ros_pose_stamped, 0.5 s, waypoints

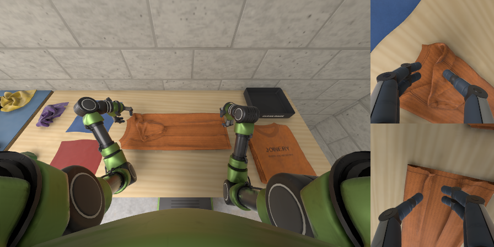R 518 -232 98, 21 0 -98, -93 -31 -20, 36, tips 0 -27 146, 12 26 147, -12 25 147. L 539 363 98, 24 -5 -97, 54 -82 18, 43, tips 0 30 146, 12 -29 146, -12 -29 147. Base. Head 0 58. Camera 102 0 721, 53 0 -85, 0 -100 0
right_pose: {position: {x: 0.5184, y: -0.2318, z: 0.0977}, orientation: {x: -0.805, y: 0.584, z: -0.084, w: 0.061}}
right_gripper: {position: 0.0356}
right_thumb: {thumb_x: 0.0000, thumb_y: -0.0271, thumb_z: 0.1457}
right_index: {index_x: 0.0115, index_y: 0.0258, index_z: 0.1469}
right_middle: {middle_x: -0.0115, middle_y: 0.0254, middle_z: 0.1468}
left_pose: {position: {x: 0.5389, y: 0.3628, z: 0.0975}, orientation: {x: 0.948, y: 0.293, z: 0.109, w: 0.060}}
left_gripper: {position: 0.0427}
left_thumb: {thumb_x: 0.0000, thumb_y: 0.0304, thumb_z: 0.1458}
left_index: {index_x: 0.0115, index_y: -0.0293, index_z: 0.1464}
left_middle: {middle_x: -0.0115, middle_y: -0.0295, middle_z: 0.1467}
base: {forward: 0.0000, left: 0.0000, turn_left: 0.000}
head: {pan: 0.000, tilt: 1.011}

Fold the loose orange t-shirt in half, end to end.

right_pose: {position: {x: 0.5186, y: -0.2318, z: 0.1377}, orientation: {x: -0.805, y: 0.584, z: -0.084, w: 0.062}}
right_gripper: {position: 0.0358}
right_thumb: {thumb_x: 0.0000, thumb_y: -0.0263, thumb_z: 0.1456}
right_index: {index_x: 0.0115, index_y: 0.0253, index_z: 0.1468}
right_middle: {middle_x: -0.0115, middle_y: 0.0255, middle_z: 0.1467}
left_pose: {position: {x: 0.5383, y: 0.3627, z: 0.1425}, orientation: {x: 0.947, y: 0.298, z: 0.109, w: 0.057}}
left_gripper: {position: 0.0425}
left_thumb: {thumb_x: 0.0000, thumb_y: 0.0299, thumb_z: 0.1457}
left_index: {index_x: 0.0115, index_y: -0.0287, index_z: 0.1463}
left_middle: {middle_x: -0.0115, middle_y: -0.0294, middle_z: 0.1466}
base: {forward: -0.0001, left: 0.0000, turn_left: 0.000}
